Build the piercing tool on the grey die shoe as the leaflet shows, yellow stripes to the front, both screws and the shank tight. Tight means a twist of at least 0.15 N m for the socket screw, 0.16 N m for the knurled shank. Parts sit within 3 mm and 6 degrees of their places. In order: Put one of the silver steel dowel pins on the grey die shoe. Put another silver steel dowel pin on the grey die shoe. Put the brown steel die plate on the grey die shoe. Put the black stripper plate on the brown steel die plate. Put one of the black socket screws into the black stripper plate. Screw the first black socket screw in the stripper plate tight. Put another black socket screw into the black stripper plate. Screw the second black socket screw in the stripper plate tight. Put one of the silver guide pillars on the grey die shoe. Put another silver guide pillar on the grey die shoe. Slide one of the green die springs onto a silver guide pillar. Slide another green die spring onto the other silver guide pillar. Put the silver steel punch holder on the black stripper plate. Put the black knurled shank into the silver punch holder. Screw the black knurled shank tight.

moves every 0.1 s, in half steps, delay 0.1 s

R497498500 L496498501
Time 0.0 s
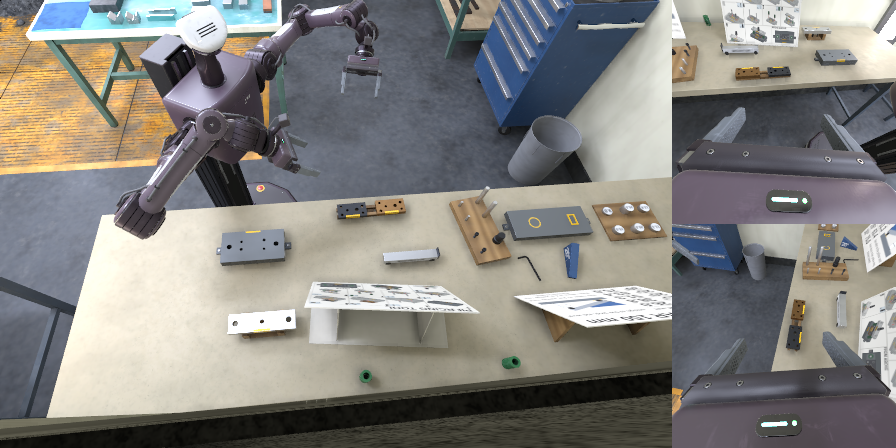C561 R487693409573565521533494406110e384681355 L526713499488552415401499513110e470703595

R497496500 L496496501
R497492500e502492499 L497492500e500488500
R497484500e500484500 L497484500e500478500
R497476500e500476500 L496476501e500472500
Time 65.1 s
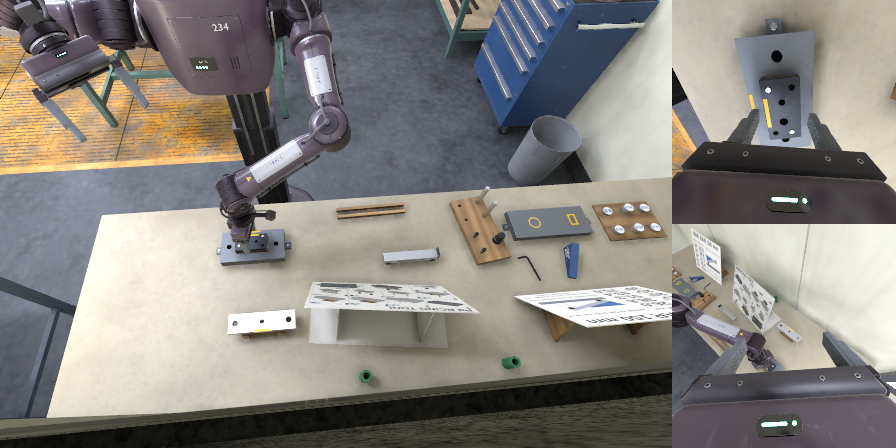C561 R405613364554565447435494424110e307601425 L435749371494599492479490403070e503652401

L498484497474570509500e541468502
L498482497472570506500e538470504
L496482498468570504500e538472507
L498482497466568501500e535472507
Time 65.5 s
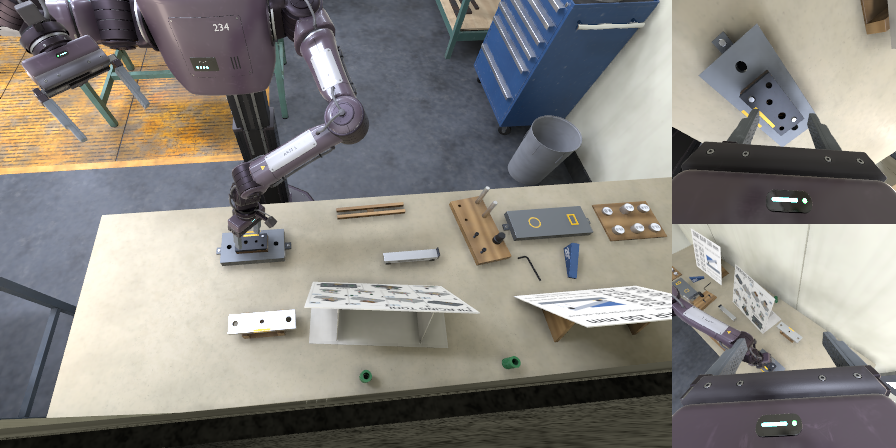C561 R405613364554565447435494424110e307601426 L433745370479595475430468437070e512645402

L499482498463566497500e529472506
L498482497460566497500e528472507
L498482497459564495500e521470505
L499482498458562491500e518474504
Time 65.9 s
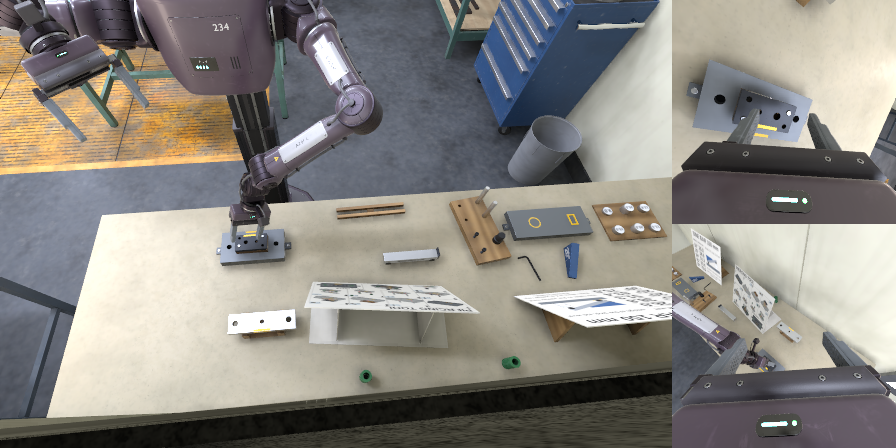C561 R405613364554565447435494424110e307601426 L433742369468587463410460482070e518638403

L497480500456560488500e530502517
L497482500452560486500e541528532
L499484498451556484500e537532533
L499486498451552484500e532534533
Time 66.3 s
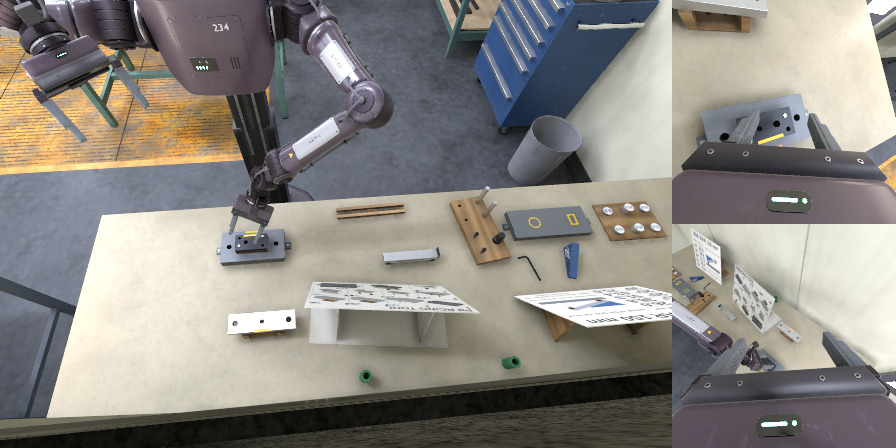C561 R405613364554565448435494424110e307601426 L432738368458576451410473535070e525641409

L499496498456544485500e525536531
L499502498462536486500e515538526
L499506498472526489500
L498508501482516493500e502518509
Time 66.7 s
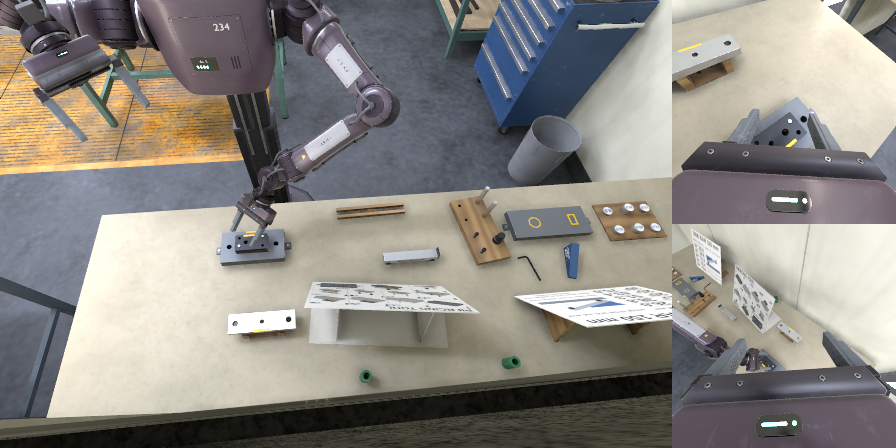C561 R405613364554565447435494424110e307601426 L432738368451566443422496563070e529648414

L498504501490508497500e502516509
hold
hold
L502498503
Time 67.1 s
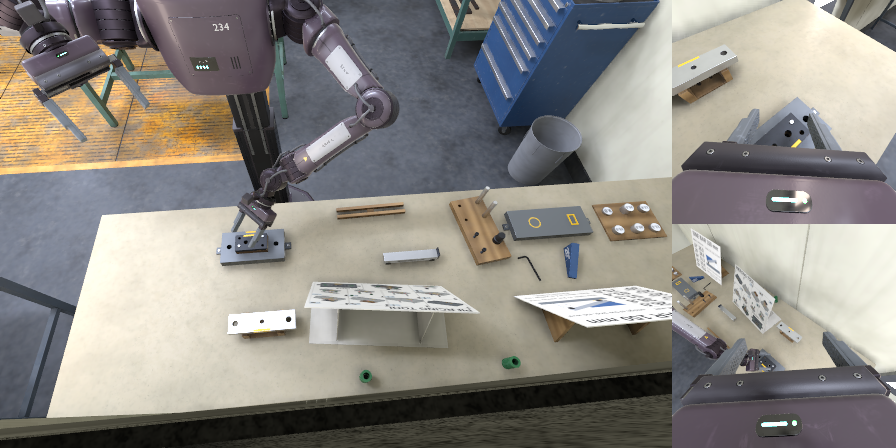C561 R405613364554565447435494424110e307601426 L431739367450565442425500566070e529650415

B500501499
B502507495
B504518486
B507531476
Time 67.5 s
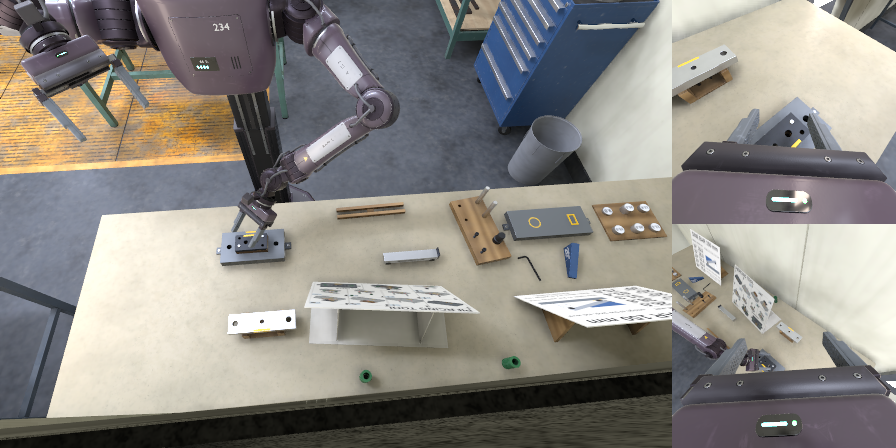C561 R405613364554565446433494426110e309601427 L432739367449565444426500567070e532649413

B510542467
B512550462
B514555458
B514555458
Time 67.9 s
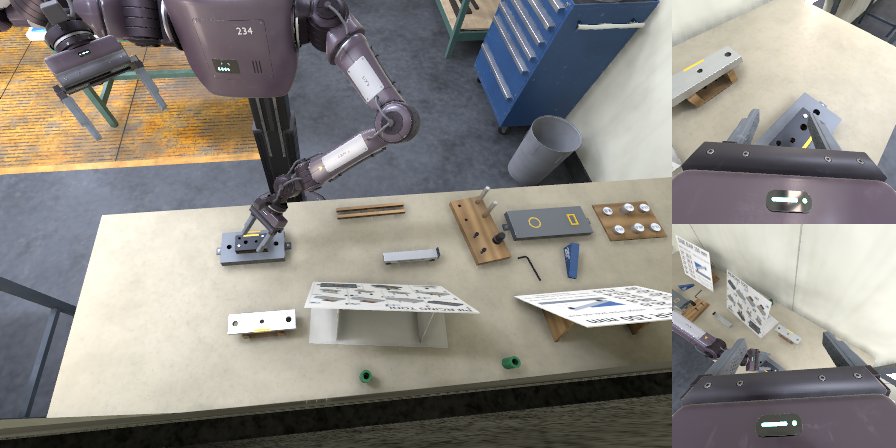C561 R416613363547566441425493434110e326601436 L442739363442564450434500575070e545649398

B513551460
B511545464
B509536471
B506525480
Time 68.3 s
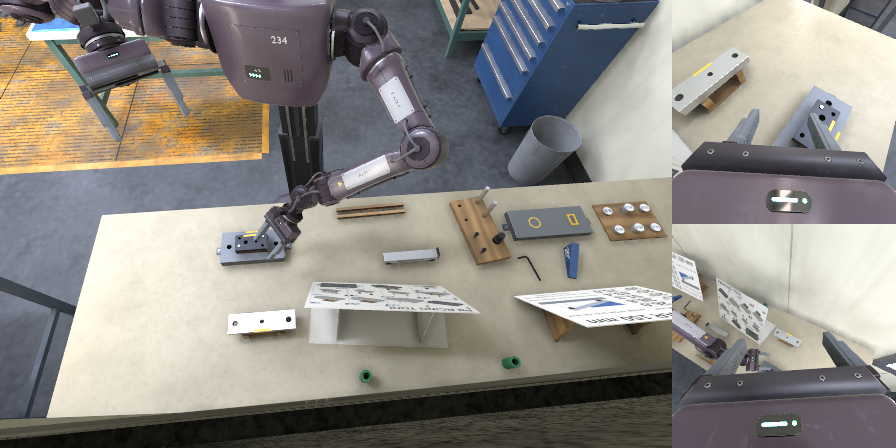C561 R424613360539566436418493443110e342601445 L450739358437564457443500582070e555649381

B503512491
hold
hold
hold
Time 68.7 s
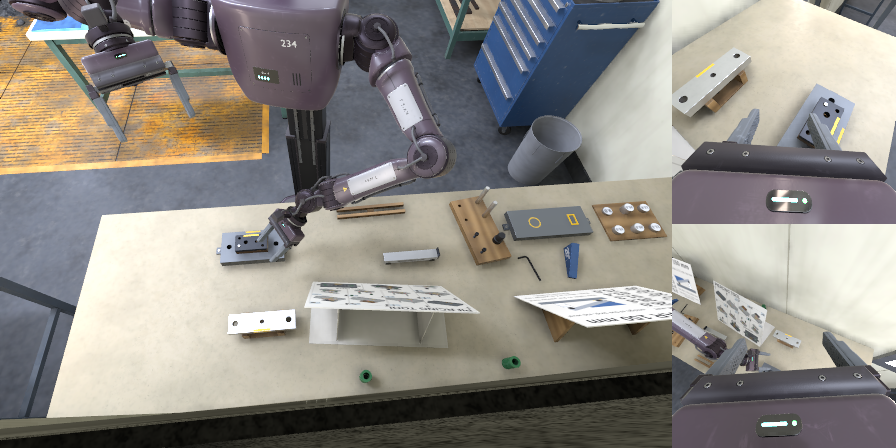C561 R424613361539565435418494444110e344601446 L450739358437565457444500583070e557650379

hold
hold
hold
hold
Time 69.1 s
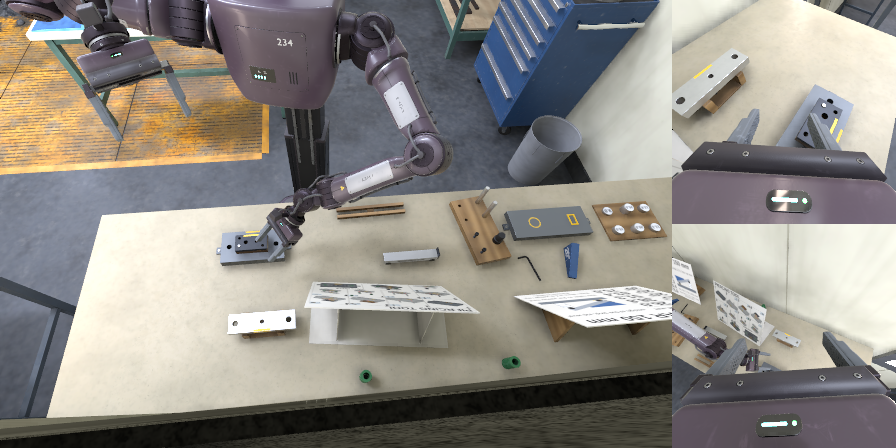C561 R424613361539565435418494444110e344601446 L450739358437565457444500583070e557649379

hold
hold
L518498504503498500460
L542500503507494502460
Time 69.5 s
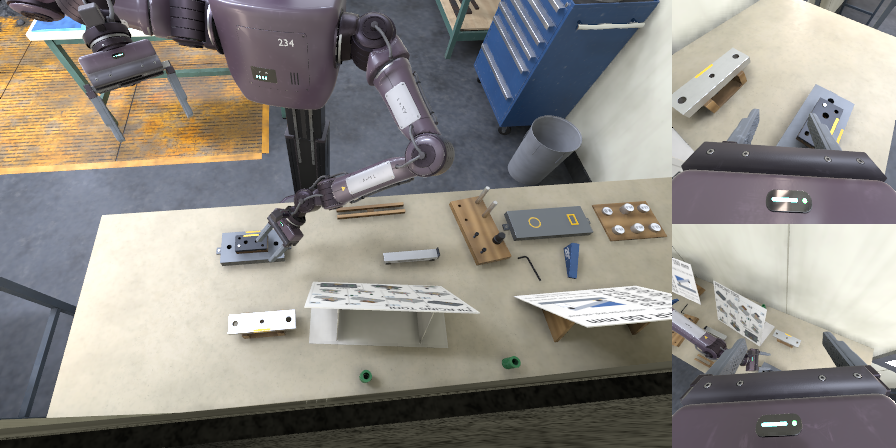C561 R423613361539565435418494444110e344601446 L451739358437565458444499583070e558649379

L567500503514488505460e555494531
L585500504522480506462e572494546
L601500505532470509500e577482553
L609500506541460512500e573470555
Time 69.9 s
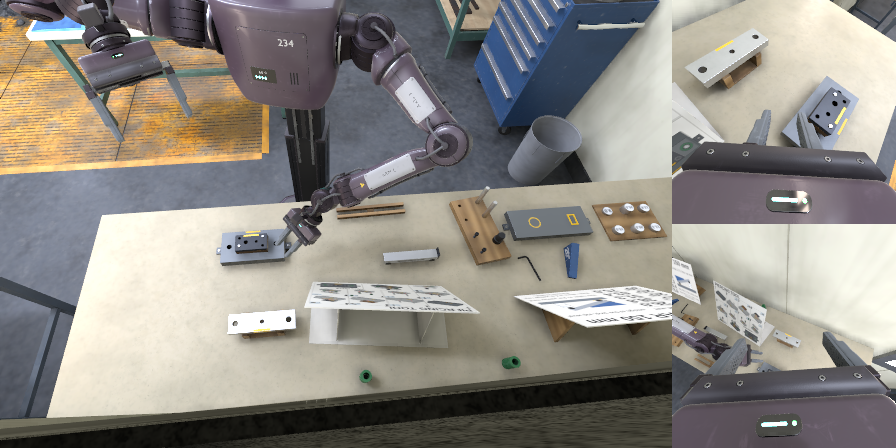C561 R424613361539565435418494444110e344601446 L472739358441570460429479568028e573646389

L612500507548452514500e567464557
L610500508550448513500
L612500507548446511500
L612498507547446510500
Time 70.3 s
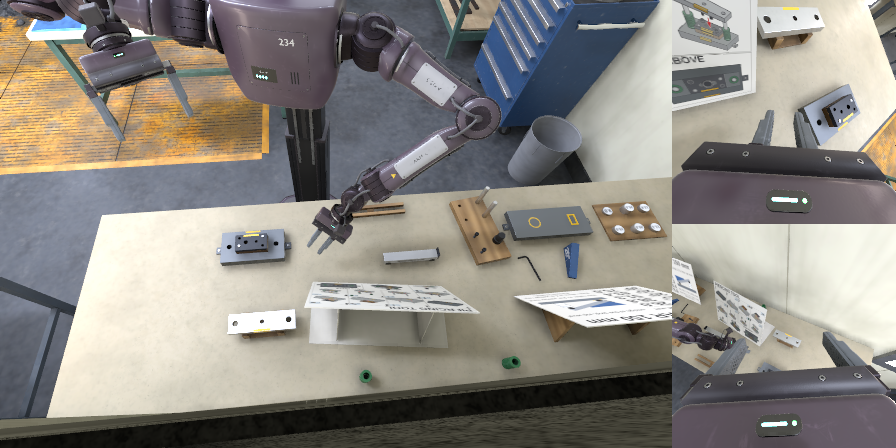C561 R424613361539565435418494444110e344601446 L494739360448577464415456529028e588638403

L612498507544444509500
L612498507544440509500
L612498507543440508500
L612496507541438505500
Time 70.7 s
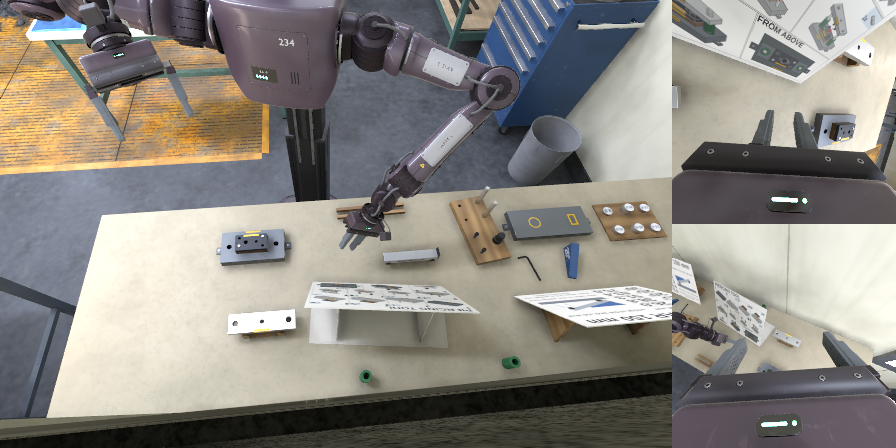C561 R424613361539565435418494444110e344601446 L519739361456585471418449474028e596631417

L613498508538436504500
L614498505538436504500
L612496507535436504500
L612496507533434501500
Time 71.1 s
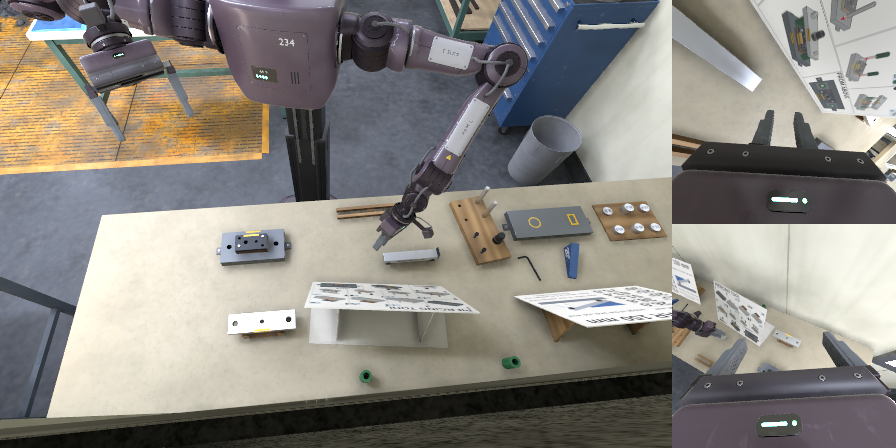C561 R424613361539565435418494444110e344601446 L544738362466591477445461426028e599627428

L612496507532432499500
L612496507530432500500
L612498507529432499500
L613498508526432495500
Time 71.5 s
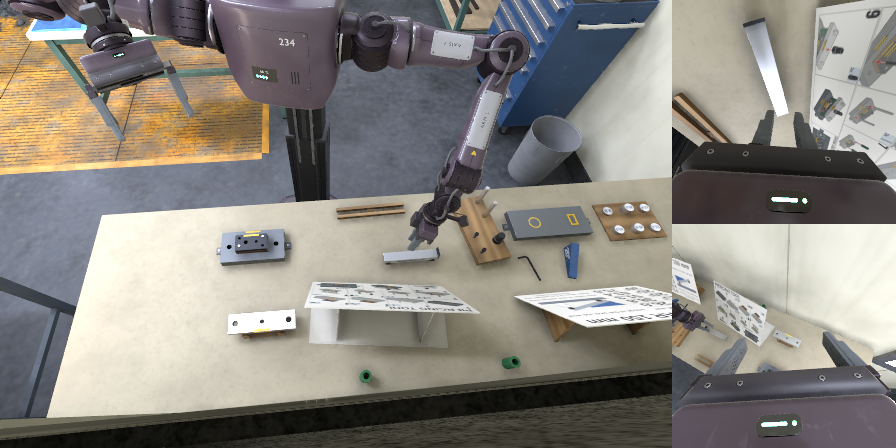C561 R424613361539565435418494444110e344601446 L569738363477596484491482402028e600625432

L610498508524430495500e498504501
L610498508522430493500e498506494
L612498509521430492500e496506485
L612500507518430491500e496506478
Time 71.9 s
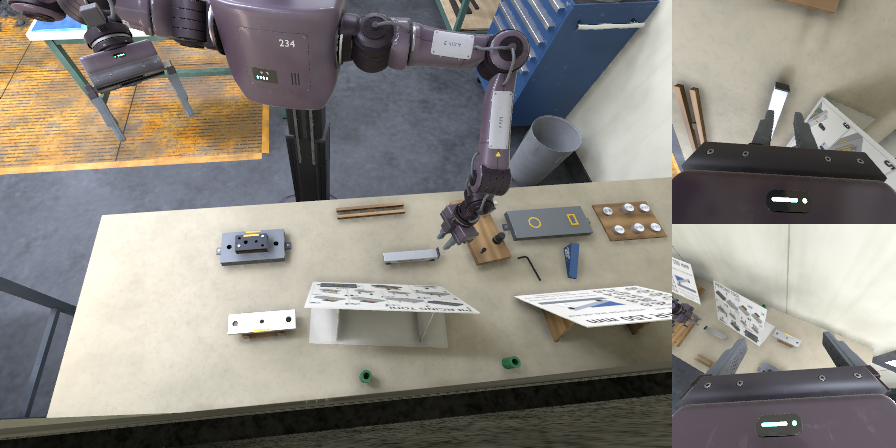C561 R424613361539565435418493444110e344601445 L594738365487599492543498410028e600625432

L612504507514432489500
L610506508513436488500
L602510509510448490500
L589516506507462492500
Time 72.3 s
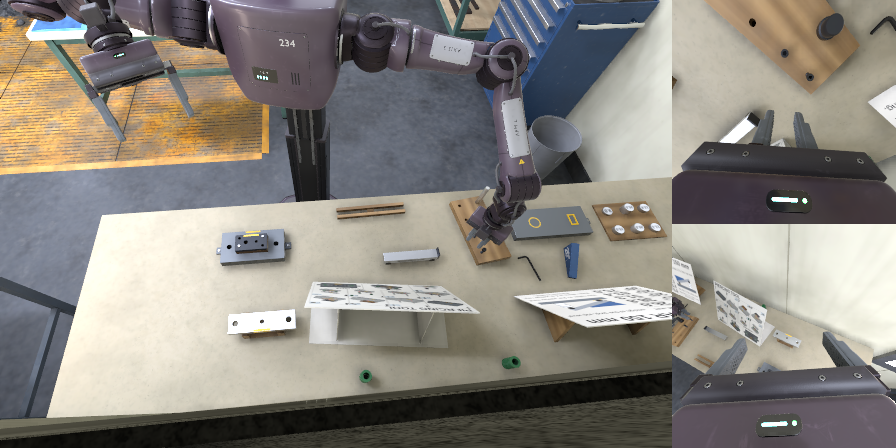C561 R424613361539566435418494444110e344601446 L621740366497600499582501442028e598628425

L565522504504476495500e486514458
L538526504502486496500e487512462
L517524502e490512473
L502520503e492512483
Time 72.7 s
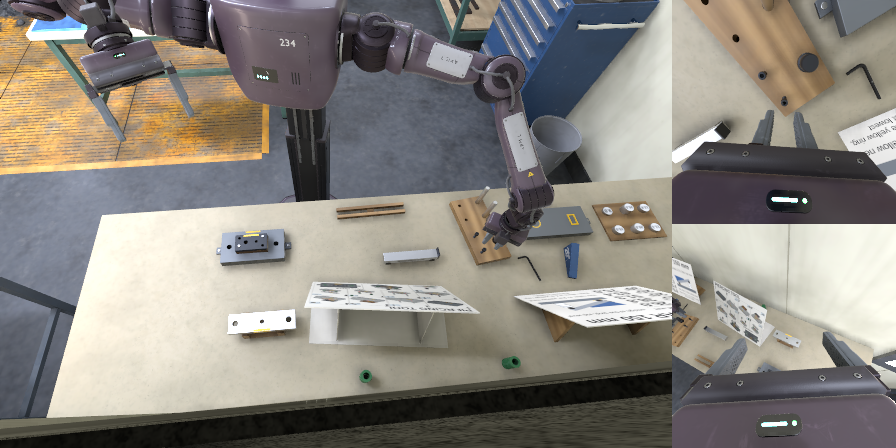C561 R424613360539566435418494444110e344601446 L629746366499600500587501450028e596631418

L498510504e496506491
Le498502494
hold
hold
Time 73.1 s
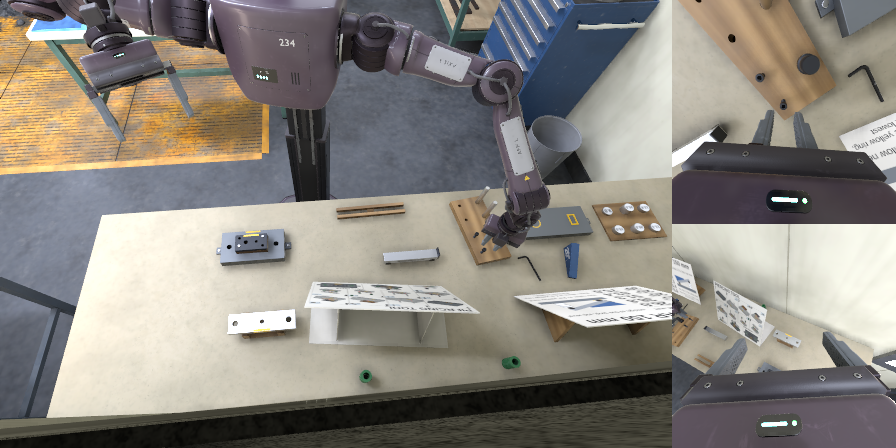C561 R424613361539566435418494444110e344601446 L629747366500600500587500450028e596631417

hold
hold
L497498502
L494496502
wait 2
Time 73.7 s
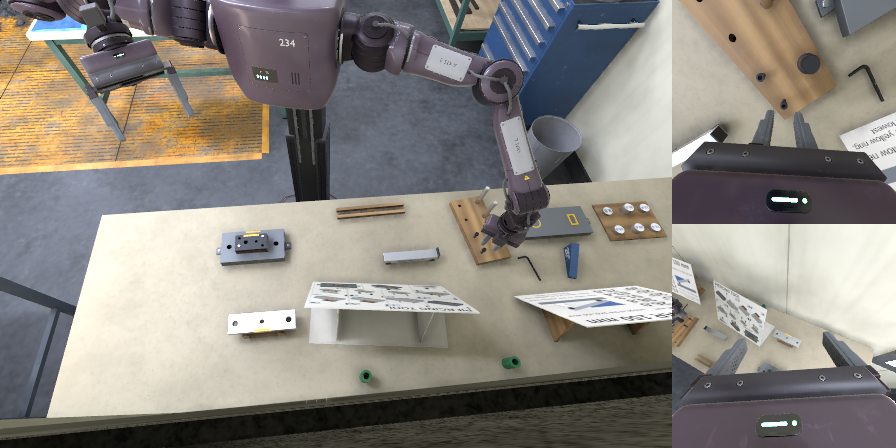C561 R424613361539566435418494444110e344601446 L629747366500600500587500450028e596631417

hold
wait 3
L499510506
L500524507499500498500
L500534507
